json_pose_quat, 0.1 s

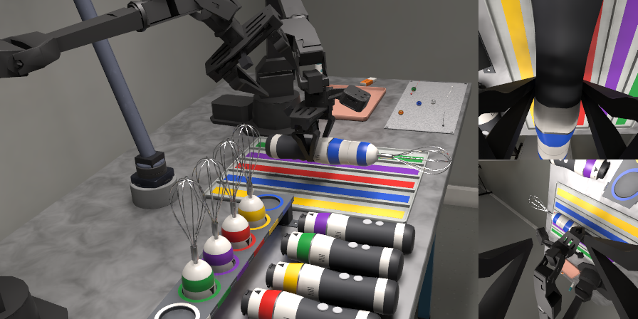R 301 15 286, 43 51 -75, -72 -30 -62, 66. L 304 161 86, 4 0 -100, -1 100 0, 48. Camera 751 -864 588, -48 77 -41, 87 49 -8
{"right": {"position": [0.301, 0.015, 0.286], "rotation": [0.352, -0.804, 0.475, -0.058], "gripper": 0.066}, "left": {"position": [0.304, 0.161, 0.086], "rotation": [0.018, -0.005, 1.000, -0.001], "gripper": 0.048}}

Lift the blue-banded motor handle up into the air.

{"right": {"position": [0.303, 0.020, 0.289], "rotation": [0.360, -0.834, 0.414, -0.059]}, "left": {"position": [0.299, 0.162, 0.108], "rotation": [0.047, 0.043, 0.998, -0.012], "gripper": 0.043}}
